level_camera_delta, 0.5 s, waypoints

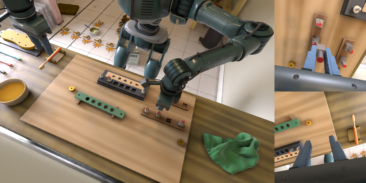R -307 401 421, 0 100 0, -89 0 46, 40. L 141 530 274, 1 100 0, 37 0 93, 18. Base. Camera 1486, 7 84 53, 100 -8 0

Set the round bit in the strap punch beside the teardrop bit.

R500500500500500500500 L345501611500499501494 B500500500
